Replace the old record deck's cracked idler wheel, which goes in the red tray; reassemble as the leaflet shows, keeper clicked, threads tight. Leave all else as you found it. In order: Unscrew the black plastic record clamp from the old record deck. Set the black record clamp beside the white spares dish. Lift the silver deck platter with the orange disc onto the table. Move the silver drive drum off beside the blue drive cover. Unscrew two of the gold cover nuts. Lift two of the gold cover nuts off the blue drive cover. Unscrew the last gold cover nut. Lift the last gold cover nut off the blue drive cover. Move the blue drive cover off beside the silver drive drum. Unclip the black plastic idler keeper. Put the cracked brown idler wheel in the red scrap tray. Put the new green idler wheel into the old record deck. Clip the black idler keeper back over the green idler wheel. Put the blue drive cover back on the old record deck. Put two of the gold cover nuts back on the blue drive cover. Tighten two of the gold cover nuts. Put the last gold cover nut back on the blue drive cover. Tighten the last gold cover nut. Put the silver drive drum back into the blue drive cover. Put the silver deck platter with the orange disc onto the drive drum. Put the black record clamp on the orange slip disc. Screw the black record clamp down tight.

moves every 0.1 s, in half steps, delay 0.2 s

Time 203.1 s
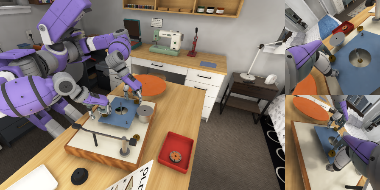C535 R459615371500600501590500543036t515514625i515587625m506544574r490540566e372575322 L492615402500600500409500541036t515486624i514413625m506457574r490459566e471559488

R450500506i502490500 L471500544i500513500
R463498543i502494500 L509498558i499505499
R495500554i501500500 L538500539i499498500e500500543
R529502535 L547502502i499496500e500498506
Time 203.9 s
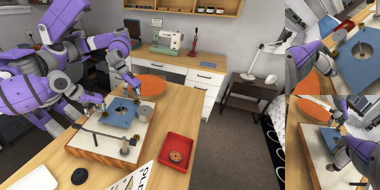C535 R455615377500600501590500543030t515514625i516576625m506544574r490540566e374575322 L494615408500600500409500541031t515486624i514423625m506457574r490459566e471559493

R506502459i497501500 L476500469i502502500
R490500459i498496500 L465500479i503506500
R477500467i499492500 L455500499i503509500
R467500469i500490500 L451500521i502512500
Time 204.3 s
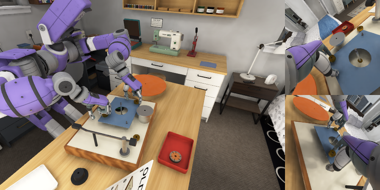C535 R459615371500600501590500543036t515514625i514587625m506544574r490540566e372575322 L492615402500600500409500541036t515486624i514412625m506457574r490459566e471559488

R472500478i501491500 L471500544i500513500
R487498490i501498500 L512498556i499506500e499494556
Ri501501500 L528500548i499499500
L517500522i499496500
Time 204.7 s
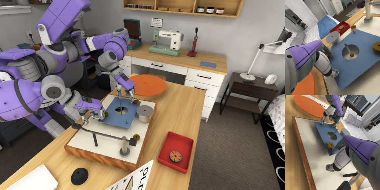C535 R453615365500600501590499543032t515514625i514577625m506544574r490540566e365576322 L485615408501600500409501542031t515486624i516424625m506457574r490459566e471558495

L503500503
R499500497i500501500
L500500500
R491500507 L511500494
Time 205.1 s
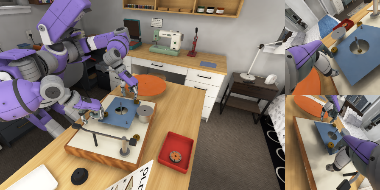C535 R453615365500600501590500543032t515514625i515579625m506544574r490540566e365576322 L488615412500600500409500542032t515486624i515421625m506457574r490459566e471558498

R472500521 L528500479
R471500536 L530500469
R486500550 L519500464
R511502548 L503500465
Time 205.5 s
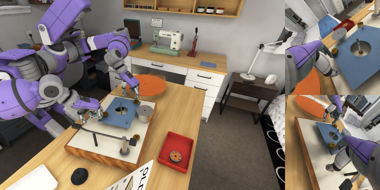C535 R450615368500600500590500543032t515514625i515579625m506544574r490540566e363576323 L492615409500600500409500542032t515486624i515422625m506457574r490459566e471559495

R534502527e553488498 L488500465i502499500e499504480
R542500504 L474500472i503503501e497492475
R538498492 L466500484i503507501
R528500479 L457500500i502510500
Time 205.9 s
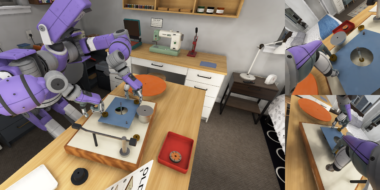C535 R453615376500600500590500543032t515514625i516578625m506544574r490540566e372574322 L493615403500600500409500541036t515486624i513414625m506457574r490459566e471559489

R519500469i498504500 L453502520i501514500
R507500462 L475502542i499515499
R492500462i497493500 L510500556i499506500
R473500470i498489500 L536500540i499498500
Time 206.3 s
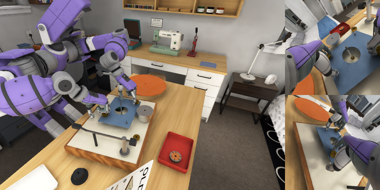C535 R458615373500600501590500544036t515514625i516587625m506544574r490540566e373574322 L485615405500600500409500542032t515486624i517422625m506457574r490459566e471558492

R453502477i499487500 L544500503i499495500e500500506
R449502503i502487500 L536500474
R461500543i502491500 L519498464
R494500553i501500500 L502498464i501497500
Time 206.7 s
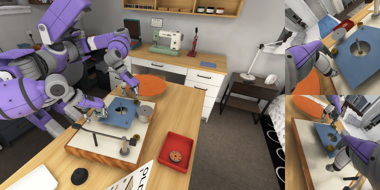C535 R452615367500600501591500542032t515514625i513579625m506544574r490540566e364576322 L492615410500600500409500542031t515486624i515422625m506457574r490459566e471559495

R527502535i501504500 L488500465
R541502510 L475500471i503503501
R540500492 L464500481i503507501
R530500480i498505501 L457500500i502510501
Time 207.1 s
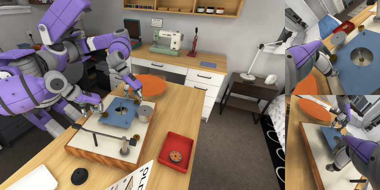C535 R453615376500600500590500543030t515514625i516575625m506544574r490540566e372575322 L493615403500600500409500541036t515486624i514414625m506457574r490459566e471559489

R519500469i498505501 L453502520i501514500
R507500462i496500500 L475502542i499514499e498488536
R492500462i497494499 L511500554i499506499
R474500468i498490499 L541498538i499498500
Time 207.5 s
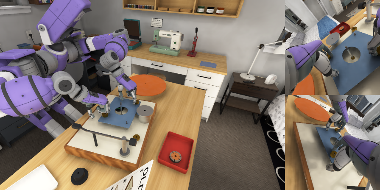C535 R458615373500600501590500544036t515514625i517587626m506544574r490540566e374575322 L485615405500600500409500542031t515486624i517422626m506457574r490459566e471558492

R454500475i500488500 L558498502i499495500
R449500503i502487500 L546500471
R461500543 L518500462
R494500553i501500500 L495500464
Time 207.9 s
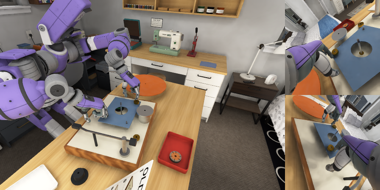C535 R452615367500600501591500542033t515514625i513580625m506544574r490540566e364576322 L494615409500600500409500542031t515486624i515422625m506457574r490459566e471559494

R528502537i501503500 L482500469
R543502511e550490499 L473502476e496492477
R540500492i500502500 L466500484i501505500
R528498479 L455500504i501507501
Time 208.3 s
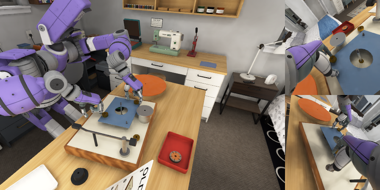C535 R453615376500600500590500543031t515514625i515576625m506544574r490540566e372575322 L493615402500600500409500542034t515486624i515416625m506457574r490459566e471559488

R520498467i498505501 L446502526i500509500
R509500461i497501500 L472502549i499510500
R493500458i497495500 L521500565i499504500e499496566
R472502467i498491500 L550500546i500498500
